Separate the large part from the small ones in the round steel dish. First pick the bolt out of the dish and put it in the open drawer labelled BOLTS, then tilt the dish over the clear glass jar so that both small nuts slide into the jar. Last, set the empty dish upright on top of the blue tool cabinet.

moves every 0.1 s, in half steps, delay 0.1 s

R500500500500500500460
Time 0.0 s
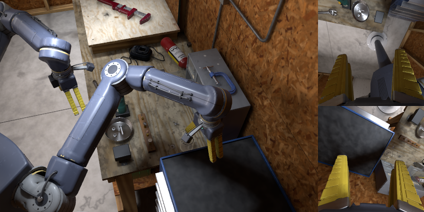C552 R544716384500600500446500584110e470676425 L424705424500600500554500416110e361658482

R512494494497500498460 L490502507500496500500
R529486487489500495460 L476504519501492498500
R555472476480500490460 L456506537502484497500
R578456465470500483460 L438508551504476495500
R584446460461498479460 L422512562504470495500
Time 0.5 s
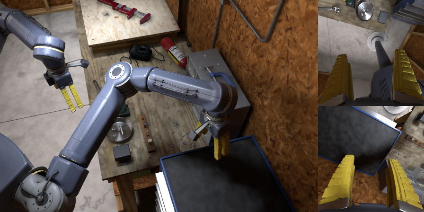C552 R554710379507599487447515583072e477679423 L416706431502600502562500422110e351659487

R575440466455496474460 L414512566504468495500
R561436475451496472460e518554503 L411514571505468496500
R547434483450496470472 L412512569506468495500
R536434492449494472500 L413512570506468495500
R527434497447494474500 L413512570505466496500
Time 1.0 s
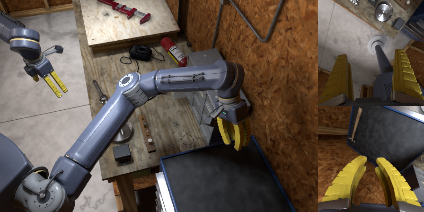C552 R569694373528581449452558566023e482692423 L393710449507600507582498443110e320665493

R518432503447494474500 L413514570504466495500e378532500
R512432507446494475500 L412512569504468495500e376534493
R505432514446494475500 L413512568505470496500e382532485
R499430519447496478500 L421510564505470496500
R492430524445496480500 L435510551505474496500
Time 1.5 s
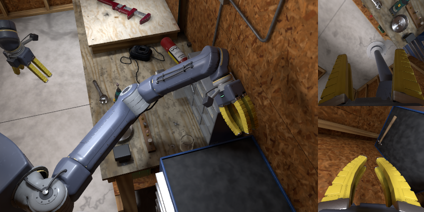C552 R572679375544548424464587534023e482706425 L373713465509599512594496466110e294672492

R489430529445496480500 L453506537504482498500
R485432531443496480500 L475504521504490501500
R482430534443498480500e498570493 L491500508
R479430539444500481500
R475428544444500481500 L500500500500500500500
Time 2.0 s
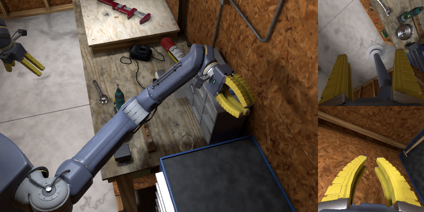C552 R568659384550495414481597483023e481726424 L365714472509598515597495477110e280676488

R474428545443502483500
R472430549444504481500
R472430551444506481500
R473432554444506481500
R470432557444508481500
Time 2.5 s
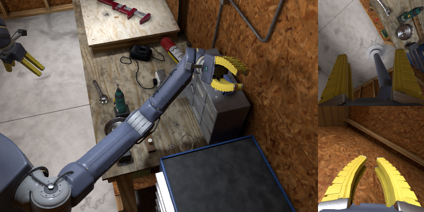C552 R562643395544453424492583444023e485736418 L365714472509598515597495477110e280676488

R471434560445510480500
R469436562445512477500
R470440565445512477500
R469444566447512478500
R469448566447514478500
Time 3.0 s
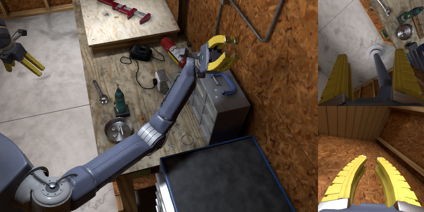C552 R554627411526417451497550413023e496743407 L365714472509598515597495477110e280676488

R467458565448514476500
R465468564446514475500e558504428
R461480563446514475500
R458490561448516476500
R454504556448516476500
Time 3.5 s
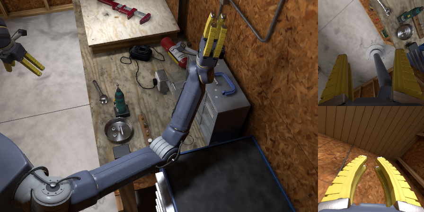C552 R545618429503400496489504401023e513744387 L365714472509598515597495477110e280676488

R450518555447516478500
R446534553447516478500
R441548553447518478500
R436560550447518478500
R432574549447518478500
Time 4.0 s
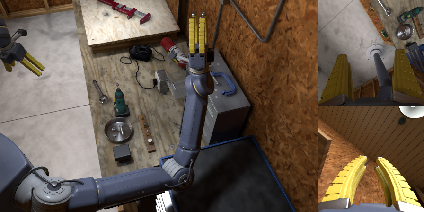C552 R531627443488409541472464411023e524745363 L365714472509598515597495477110e280676488

R427586548448518479500
R426598547448520479500
R424604546449518478500
R426608543449518478500
R428610541449516478500
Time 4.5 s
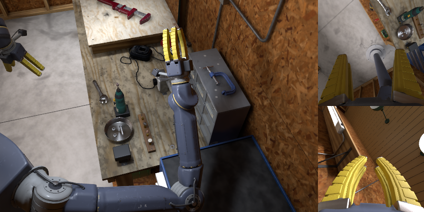C552 R515649453485435574452439436023e529743345 L365714472509598515597495477110e280676488

R429614539449514475500
R431614536450512473500e522416449
R435618534450508473500
R437620531450506473500
R439622529450504473500
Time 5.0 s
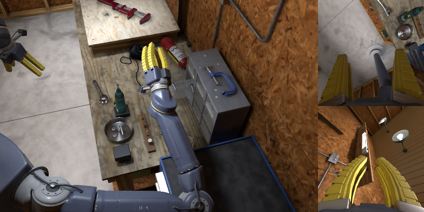C552 R496681464485478597431432474023e534726332 L365714472509598515597495477110e280676488

R441624526450500470500
R445622524448494469500
R448620516448492469500e503422530
R450620510450488470500
R450618503450486470500
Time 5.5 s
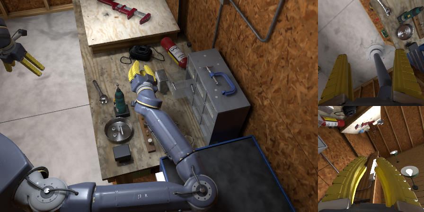C552 R482713470482524595415447497023e535710339 L365714472509598515597495477110e280676488

R454614498449484472500
R456610495450482473500
R458610494450482473500
R462608492452480474500
R461604489452478474500e477458582
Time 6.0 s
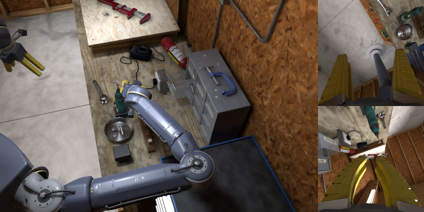C552 R472739469480562576406467502023e533701350 L365714472509598515597495477110e280676488

R465600490452478474500
R465600490452478474500
R467598488452478474500
R469596485453478476500
R469594485453476476500
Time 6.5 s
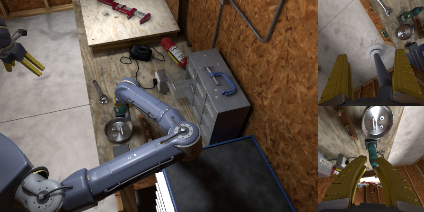C552 R463767465486592536401489490023e523693378 L365714472509598515597495477110e280676488

R471596486452476477500
R474602488457478478500
R477612491464482481500
R483616493477488488500
R492612497489494495500
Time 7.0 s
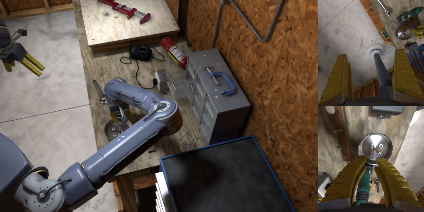C552 R457792463498600503403499475023e511697399 L365714472509598515597495477110e280676488

R500592497
R500566500
R499536502
hold
R501502498
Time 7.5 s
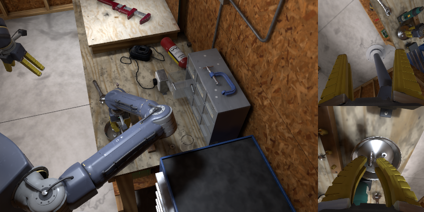C552 R456810462500600500403500474023e507712404 L365714472509598515597495477110e280676488

hold
hold
R500508500
R499520502500498500500
R499530502
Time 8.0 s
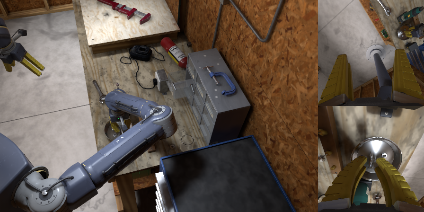C552 R456811462500600500403500474023e507712404 L365714472509598515597495477110e280676488

R499532502500498500500
R500528500500498500500
R500524500
R500518500
R498516499
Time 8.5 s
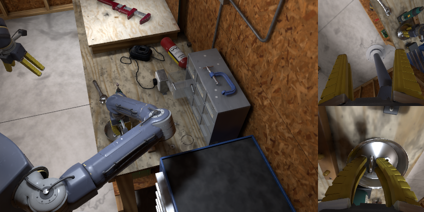C552 R456818463500600500404500472023e506718405 L365714472509598515597495477110e280676488

R498514499
R498514499500500500490
R500514500500500500490
R500514500500500500490
hold
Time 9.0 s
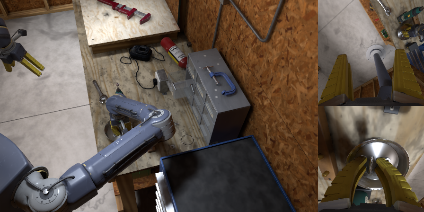C552 R456819463500600500404500472018e506718405 L365714471509598515597495477110e280676488

R500512497500500500491
R500512497498498499491
R500512497498500499491
hold
R500512497499500502500
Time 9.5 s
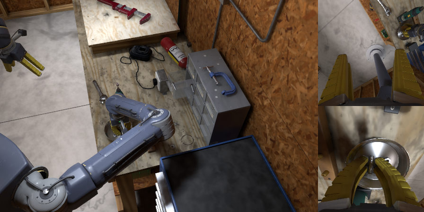C552 R456819463501600500404501472017e505718405 L365714471509598515597495477110e280676488

hold
hold
hold
R500510497500500500494
R501510498500500500495
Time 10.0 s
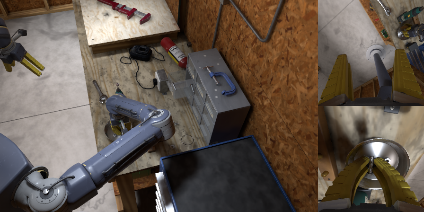C552 R456819463500600500404500472009e505719405 L365714471509598515597495477110e280676488

R501510498500500500495
hold
hold
hold
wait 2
R501490498
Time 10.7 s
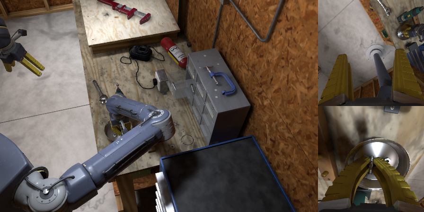C552 R456819463500600500404500472008e506719405 L365714471509598515597495477110e280676488

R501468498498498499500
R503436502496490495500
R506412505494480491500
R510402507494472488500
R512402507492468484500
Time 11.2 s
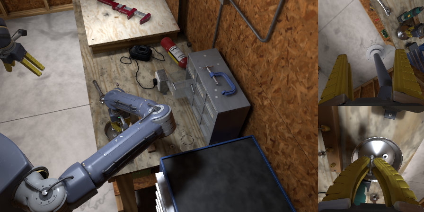C552 R457808463503600499406503465008e506710405 L365714472509598515597495477110e280676488

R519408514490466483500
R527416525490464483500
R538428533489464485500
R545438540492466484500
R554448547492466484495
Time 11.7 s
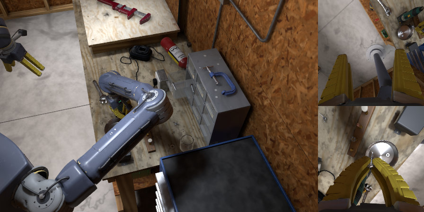C552 R464784468519598494424511436002e501692409 L365714472509598515597495477110e280676488

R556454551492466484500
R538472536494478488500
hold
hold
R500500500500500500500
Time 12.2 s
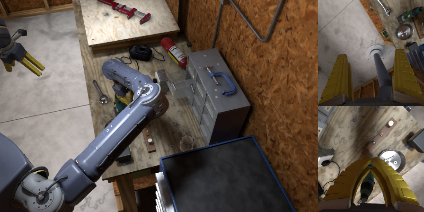C552 R473776477529596494439514422000e498690411 L365714472509598515597495477110e280676488

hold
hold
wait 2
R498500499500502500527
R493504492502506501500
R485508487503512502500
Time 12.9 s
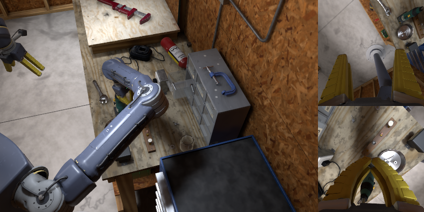C552 R473776477529596494438514423000e498690411 L365714472509598515597495477110e280676488

R475514477504522505500
R468518469504528508500
R462522464506534509500
R463524463508536509500
R465530467508536509500
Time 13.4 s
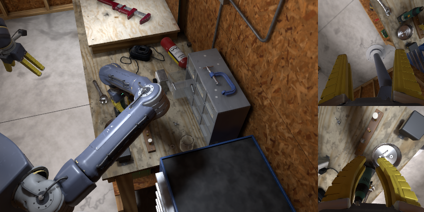C552 R465781470522597493421513440029e499689410 L365714472509598515597495477110e280676488

R470534473507536510500
R474540478506536512500
R480544483507536510500
R488550486506536509500
R493554492506536509500
